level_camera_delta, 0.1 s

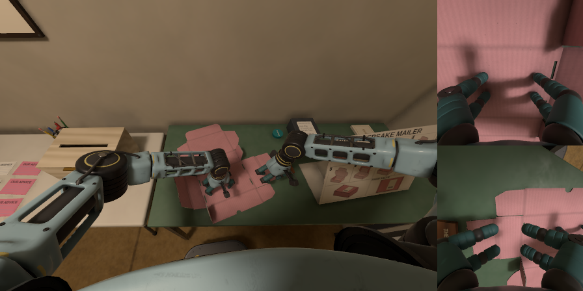R 206 624 277, -13 99 -5, -92 -14 -36, 30, tips 19 -23 109, 19 23 109, -19 23 109, -19 -23 109. L -1 687 263, 0 100 0, -93 0 -36, 70, tips 19 43 129, 19 -43 129, -19 -43 130, -19 43 129. Base. Head -8 55. Camera 702, 0 82 57, 100 0 0

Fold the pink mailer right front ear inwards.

R521533472499500500501t500500499i500500500m500500500r500500501 L499510499500500500501t500498501i500498501m500498501r500501500 E500500
